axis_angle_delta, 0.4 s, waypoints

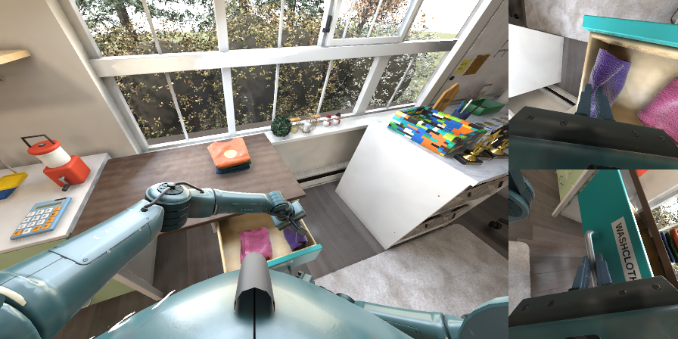R 280 -86 683, 45 78 -45, 53 17 83, 12. L 452 -166 764, 14 -47 -87, -26 83 -49, 9. Base. Head 0 43. Camera 112 0 1378, 73 0 -68, 0 -100 0

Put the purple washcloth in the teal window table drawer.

right position: -0.3 0.1 -0.1; rotation: 0.70 0.62 -0.37 0.9; gripper: 0.0
left position: -0.8 2.4 -1.6; rotation: -0.96 -0.23 -0.14 0.1; gripper: 0.6
base: 0.0 0.0 0.0
